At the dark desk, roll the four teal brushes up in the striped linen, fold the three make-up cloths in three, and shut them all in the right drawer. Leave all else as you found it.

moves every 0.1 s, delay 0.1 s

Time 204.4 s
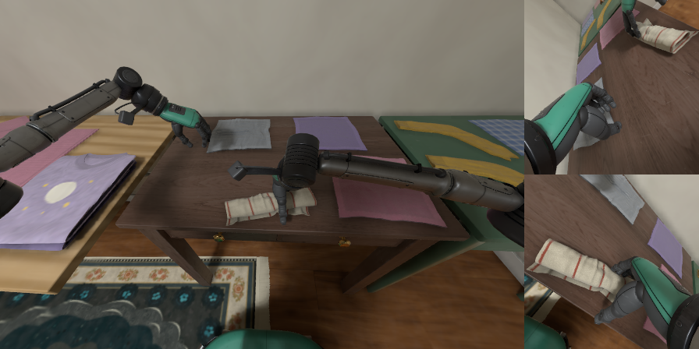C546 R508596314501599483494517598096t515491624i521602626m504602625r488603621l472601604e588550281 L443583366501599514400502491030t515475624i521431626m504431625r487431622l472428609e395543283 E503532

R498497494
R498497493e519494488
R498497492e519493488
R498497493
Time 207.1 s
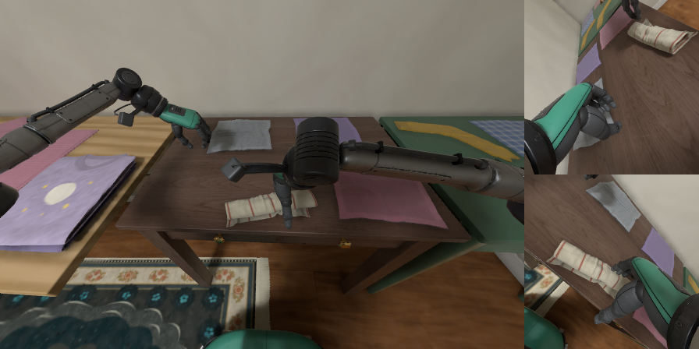C546 R508584306502599487488513598096t515491624i521602626m504602625r488603621l472601604e591545280 L443583364501599514400502491030t515475624i521431626m504431625r487431622l472428609e394544282 E503532

L501502493 B510502500
L500502492 B511502500
L501501491 B513502500
L501502490 B513503500
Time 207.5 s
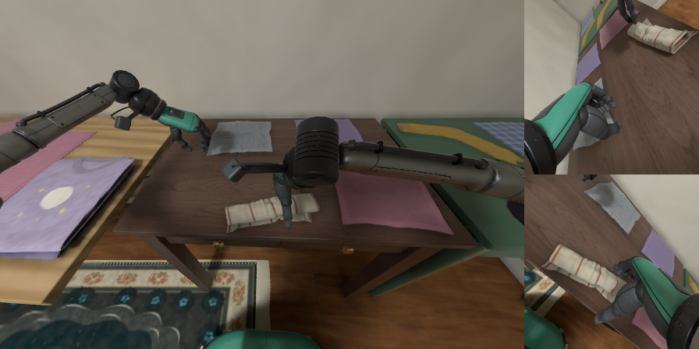C546 R508584306502599487488513598096t515491624i521602626m504602625r488603621l472601604e591545280 L444583360501599514400502491030t515475624i521431626m504431625r487431622l472428609e391544279 E503532

L501502488e487492488 B514503500
L501502487 B515504499
L501501486 B517505498
L502503485 B517506498
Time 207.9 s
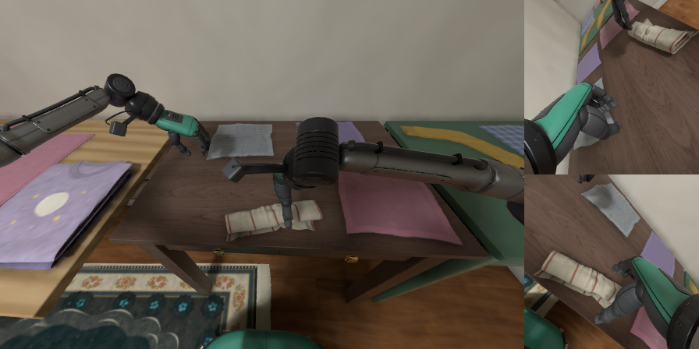C546 R508585306502599487488513598096t515491624i521602626m504602625r488603621l472601604e591545279 L445583354501599514400502491030t515475624i521431626m504431625r487431622l472428609e386543274 E503532

L501503485 B517506497
L501502484 B517507497
L501501483 B518506498
R498500499 L501501482 B517506499
